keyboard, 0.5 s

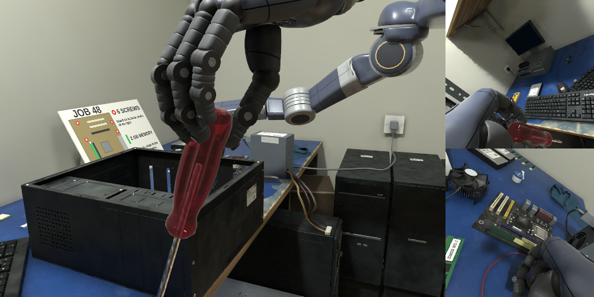R -65 365 1212, -12 99 2, 38 3 92, 0, tips 18 38 106, 19 51 108, 7 44 67, -10 42 60, -22 41 54. L -10 50 274, -25 96 -12, 92 27 29, 23, tips 15 -29 124, 22 -66 124, 4 -67 125, -13 -62 121, -28 -65 109. Base. Camera 411, 0 24 97, 100 2 0

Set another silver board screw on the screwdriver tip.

R> d19 r27 s48 k19 q17 l4 L> d10 r11 w105 k2 e23 l2 x15
